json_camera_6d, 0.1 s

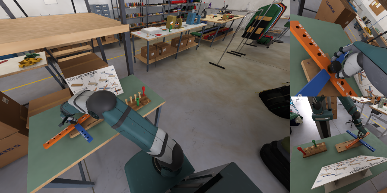R -538 183 715, 0 69 73, -92 -28 27, 11, tips -3 28 124, 32 62 124, 7 45 69. Base. Head -25 47. Camera 753, 0 -69 -73
{"arm": {"position": [-0.538, 0.183, 0.715], "rotation": [-0.389, 0.670, -0.632, -0.921, -0.282, 0.269], "gripper": 0.011, "thumb": [-0.003, 0.028, 0.124], "index": [0.032, 0.062, 0.124], "middle": [0.007, 0.045, 0.069]}, "base": [0.000, 0.000, 0.000], "head": [-0.444, 0.815]}

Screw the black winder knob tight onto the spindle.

{"arm": {"position": [-0.538, 0.183, 0.715], "rotation": [-0.389, 0.670, -0.632, -0.921, -0.282, 0.269], "gripper": 0.000, "thumb": [0.008, 0.037, 0.124], "index": [0.026, 0.052, 0.122], "middle": [0.007, 0.045, 0.069]}, "base": [0.000, 0.000, 0.000], "head": [-0.442, 0.815]}
